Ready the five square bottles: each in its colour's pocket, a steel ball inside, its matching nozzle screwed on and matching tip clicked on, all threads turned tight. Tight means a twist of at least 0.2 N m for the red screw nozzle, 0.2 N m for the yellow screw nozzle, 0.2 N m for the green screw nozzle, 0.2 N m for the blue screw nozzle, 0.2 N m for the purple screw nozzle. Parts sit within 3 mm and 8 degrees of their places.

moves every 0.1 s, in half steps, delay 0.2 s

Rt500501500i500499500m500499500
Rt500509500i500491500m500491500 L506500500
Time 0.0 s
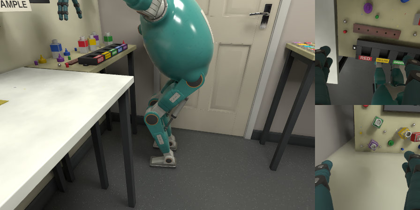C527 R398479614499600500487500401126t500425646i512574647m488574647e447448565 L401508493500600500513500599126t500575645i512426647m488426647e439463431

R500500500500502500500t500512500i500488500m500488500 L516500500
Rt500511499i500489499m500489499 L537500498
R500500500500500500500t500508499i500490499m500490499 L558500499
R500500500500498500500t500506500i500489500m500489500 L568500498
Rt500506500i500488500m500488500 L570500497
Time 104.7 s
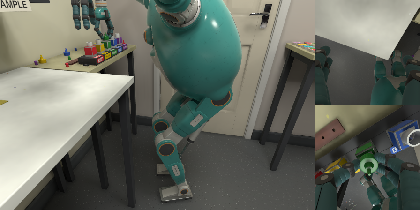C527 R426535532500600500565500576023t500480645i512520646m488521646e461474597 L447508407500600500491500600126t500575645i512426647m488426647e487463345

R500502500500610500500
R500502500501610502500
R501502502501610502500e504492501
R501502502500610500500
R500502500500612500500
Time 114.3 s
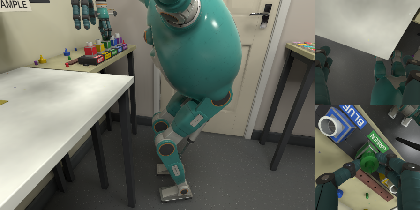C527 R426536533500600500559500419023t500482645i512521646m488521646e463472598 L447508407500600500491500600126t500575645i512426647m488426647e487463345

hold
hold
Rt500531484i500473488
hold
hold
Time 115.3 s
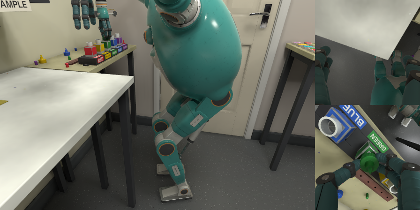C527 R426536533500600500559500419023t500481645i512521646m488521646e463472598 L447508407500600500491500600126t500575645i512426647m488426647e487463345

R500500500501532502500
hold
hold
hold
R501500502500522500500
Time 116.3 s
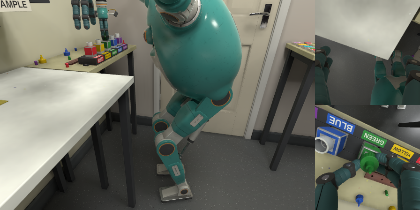C527 R426536533500600500522500403023t500481645i512521646m488521646e463471598 L447508407500600500491500600126t500575645i512426647m488426647e487463345

R501500502502542499500
R500500500500532500500
hold
hold
R501500502500522500500
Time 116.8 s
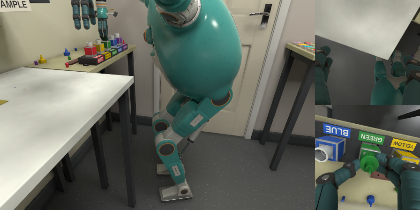C527 R426536533500600500500500400023t500481645i512521646m488521646e463471598 L447508406500600500491500600126t500575645i512426647m488426647e487463345

R501500502500542500500
R500500500502532501500
hold
hold
hold
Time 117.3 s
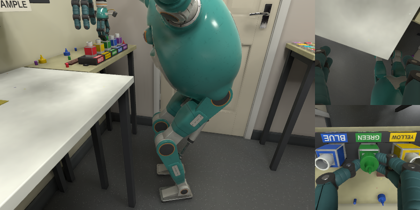C527 R427536533500600500479500402023t500481645i512521646m488521646e463471598 L447508407500600500491500600126t500575645i512426647m488426647e487463345

R501500502500510500500
R501500502500518500500e504492499
R500500500500512500500
hold
hold
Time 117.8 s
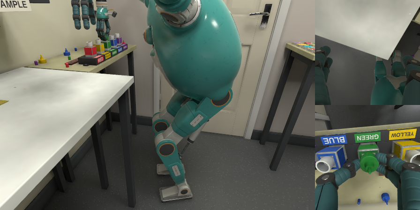C527 R427536533500600500472500404023t500481645i512521646m488521646e464471598 L447508407500600500491500600126t500575645i512426647m488426647e487463345

hold
Rt500516494i500486496m500485495
Rt500499500i500499500m500499500
Rt500499500i500501500m500501500
Rt500498500i500503500m500503500
Rt500498499i500504500m500504500
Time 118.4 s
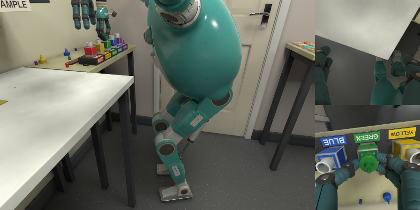C527 R427536533500600500471500404026t500478646i512522646m488522646e464470598 L447508407500600500491500600126t500575645i512426647m488426647e487463345

R500500500500494500500t500494499i500506500m500505500
R500500500500458500500
R500500500499418498500t500496500i500501500m500502500
R500500500501402498500
R500500500500400500500t500499501e499498498
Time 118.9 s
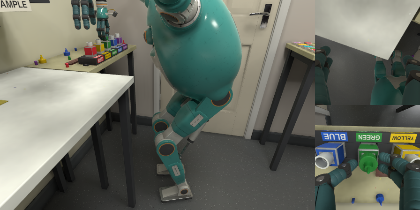C527 R426536533500600500484500401037t500473645i512528646m488527647e464471598 L447508407500600500491500600126t500575645i512426647m488426647e487463345

R498500501500398500500
R498500501500398500500
R499500498499398498500i500500501
R499500498499398498500
R499500498500398500500e499496498
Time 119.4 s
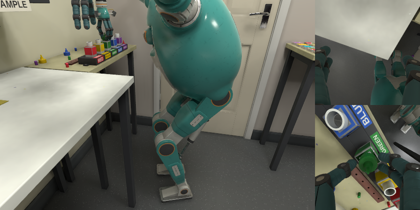C527 R426536533500600500578500437039t500471646i512527646m488527647e463471598 L447508407500600500491500600126t500575645i512426647m488426647e487463345

R499500498500398500500
R501498498500398500500
R502500499500406500500
R500500500500442500500
R500500500500480500500
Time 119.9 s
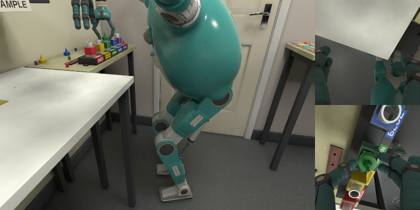C527 R426535533500600500596500528039t500471646i512527647m488527647e463471597 L447508407500600500491500600126t500575645i512426647m488426647e487463345

R500500500
hold
Rt500505500i500495500m500496500
R498500501i500494500m500495500
R499500502t500506500i500494500m500495500
Rt500506500i500494500m500495500
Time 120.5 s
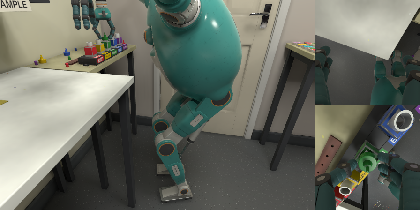C527 R426535533500600500590500543035t500474646i512525647m488526647e463472598 L447508407500600500491500600126t500575645i512426647m488426647e487463345

Rt500503500i500494500m500495500
Rt500500499i500499499m500495500
R500500500500504500500t500514495i500489496m500491497
R498500501500524500500t500527488i500480492m500483493
R498500501500542500500t500536481i500473488m500476489
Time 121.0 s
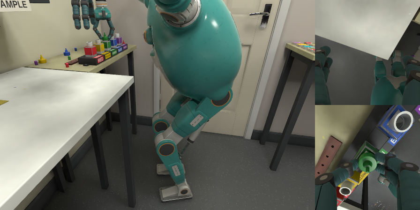C527 R426535533500600500590500543027t500476646i512520647m488520647e463472598 L447508407500600500491500600126t500575645i512426647m488426647e487463345

R500500500500532500500m500475489
R500500500500512500500t500533482i500472488
Rt500532483
hold
hold
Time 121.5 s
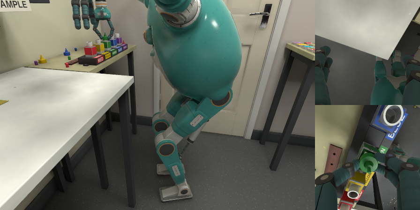C527 R426536533500600500597500522023t500480645i512520647m488520646e463472598 L447508407500600500491500600126t500575645i512426647m488426647e487463345

hold
hold
hold
hold
hold
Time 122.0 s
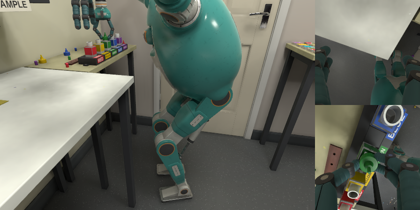C527 R426536533500600500597500523023t500480645i512520647m488520646e463472598 L447508407500600500491500600126t500575645i512426647m488426647e487463345

hold
hold
hold
R500500500501516502500
R500500500501530502500
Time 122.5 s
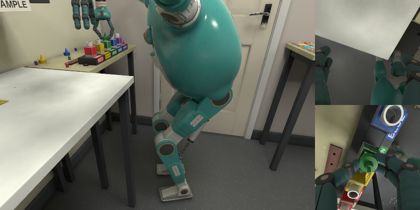C527 R426536533500600500597500523023t500480645i512520647m488520646e463472598 L447508407500600500491500600126t500575645i512426647m488426647e487463345

R498500501500522500500
hold
hold
hold
hold
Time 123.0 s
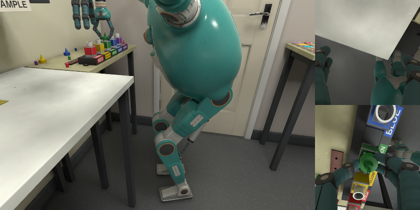C527 R426536533501600500600499508023t500480645i512520647m488520646e463472598 L447508407500600500491500600126t500575645i512426647m488426647e487463345

hold
hold
hold
hold
hold
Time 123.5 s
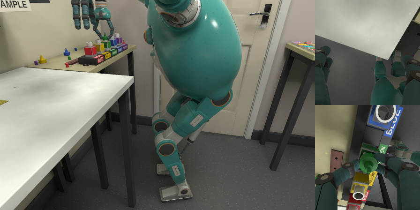C527 R426536533501600500600499509023t500480645i512520647m488520646e463472598 L447508407500600500491500600126t500575645i512426647m488426647e487463345

R500500500501524502500m500474488
R500500500501542502500e501492498
R500500500500532500500
hold
hold
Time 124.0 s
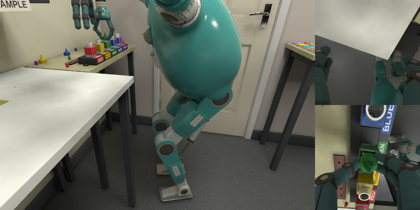C527 R426536533500600500599500490023t500480645i512519647m488520646e463471597 L447508407500600500491500600126t500575645i512426647m488426647e487463345

hold
R498500501501500502500
hold
R500500500501504502500
R500500500501524502500
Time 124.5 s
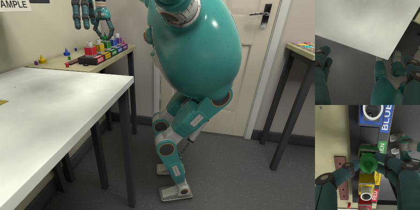C527 R426536533501600500599500488023t500480645i512520647m488520646e463471597 L447508407500600500491500600126t500575645i512426647m488426647e487463345

R498500501500542500500
R499500502500532500500
hold
hold
hold
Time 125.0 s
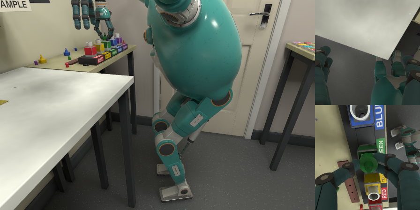C527 R426536533501600500595499467023t500480645i512519647m488520646e463471597 L447508406500600500491500600126t500575645i512426647m488426647e487463345

R500500500501524502500
R500500500501544502500
R499500502501532502500
R499500502
hold
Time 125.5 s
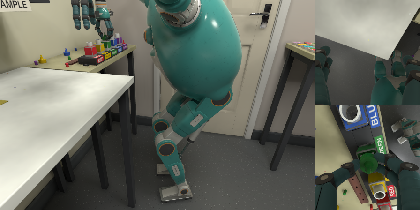C527 R426536533501600500587500451023t500480645i512519646m488521646e463471597 L447508406500600500491500600126t500575645i512426647m488426647e487463345

hold
R499500502500506500500t500517493i500486495m500485495
Rt500499500i500499500m500499500
Rt500499500i500501500m500501500
R500500500t500498500i500503500m500502500
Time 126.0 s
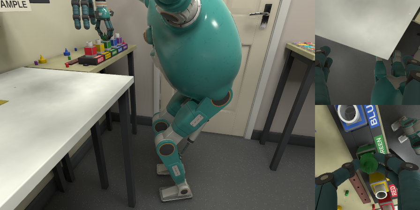C527 R426536533501600500586500450024t500480645i512519647m488521646e463471597 L447508406500600500491500600126t500575645i512426647m488426647e487463345

Rt500497500i500504500m500503500
R499498498501500502500t500492500i500510500m500507500
R500488500t500491500i500510500m500508500
R500474500m500505500
R500454500
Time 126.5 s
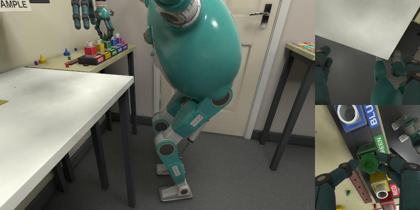C527 R426535533500600501586500448038t500472645i512526647m488528647e463471598 L447508407500600500491500600126t500575645i512426647m488426647e487463345

R501438502
R502438514499494498500
R504452530499486498500
R508474554500474500500
R512490575500462500500
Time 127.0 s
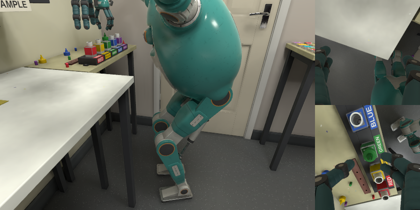C527 R426521535500600500587500451047t500467645i512532647m488531647e465469598 L447508406500600500491500600126t500575645i512426647m488426647e487463345

R516502589500456500500
R518508595500454500500
R518520597501452498500
R516532597501450498500e576520521
R516542595500452500500e573524515
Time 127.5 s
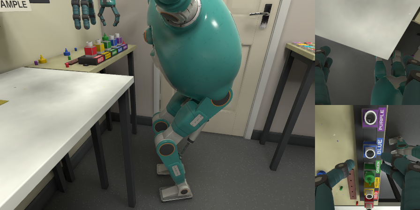C527 R430520555500600499598500482047t500467645i512532647m488531647e483472606 L447508407500600500491500600126t500575645i512426647m488426647e487463345

R516546595500452500500
R516546595500452500500
R516548595500452500500
R516548595502450499500e548512501
R515546593502452499500e537512500
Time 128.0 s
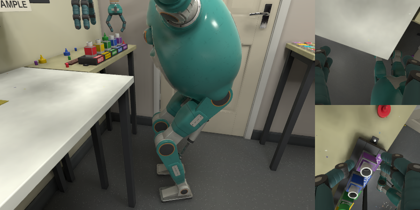C527 R435532585500600499595500531047t500467645i512532647m488531647e503476610 L447508407500600500491500600126t500575645i512426647m488426647e487463345

R514544581500458500500e527506499
R512540567500466500500e518504499
R508530543501478502500
R501518520501488502500
R500508506
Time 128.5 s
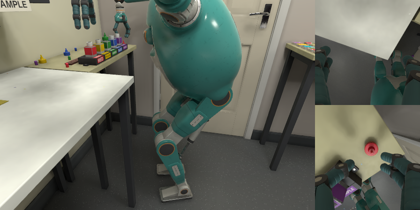C527 R439544606501600500578500563047t500467645i512532647m488531647e513479610 L447508407500600500491500600126t500575645i512426647m488426647e487463345

hold
hold
hold
R501524502t500504500i500495500m500495500
R499548502
R499550502t500504500i500495500m500495500
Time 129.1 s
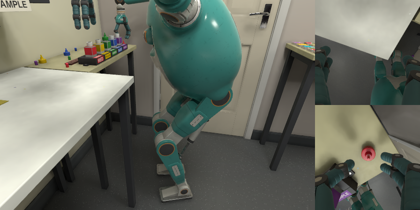C527 R439547608500600500574500567047t500468645i512532647m488531647e513479610 L447508407500600500491500600126t500575645i512426647m488426647e487463345

R501540502t500504500i500495500m500495500
R500524500t500504500i500495500m500495500e494506502
Rt500504500i500495500m500495500
Rt500504500i500495500m500495500
Rt500504500i500495500m500495500
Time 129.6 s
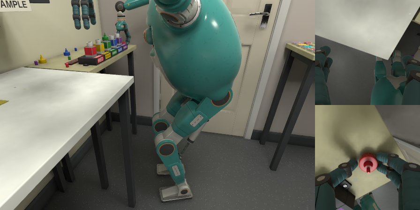C527 R439557609500600500574500567032t500474645i512524647m488523647e511479610 L447508407500600500491500600126t500575645i512426647m488426647e487463345

Rt500499500i500495500m500499500
R502498499t500502499i500498499m500498499
R502494499t500509498i500495498m500494498
R500488500t500515496i500492497m500490497
R498480501t500511497i500493498m500492498
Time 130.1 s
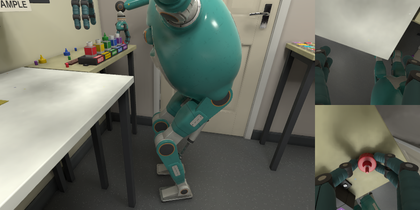C527 R439557609500600500574500567028t500475645i512519647m488520647e511479610 L447508407500600500491500600126t500575645i512426647m488426647e487463345

R500478500i500492498m500491498
R500486500
R500494500m500491497
hold
hold
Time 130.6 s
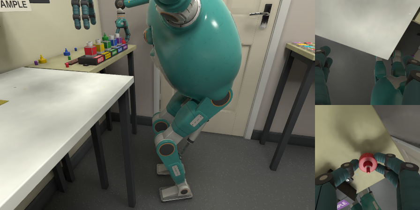C527 R439552609500600500574500567025t500478645i512519647m488520647e512479610 L447508407500600500491500600126t500575645i512426647m488426647e487463345

R500488500t500511496i500491497m500490497
R500470500
R499444498500498500500t500512496
R498422492500494500500i500490497e506504500
R495412474500478500500e496504501
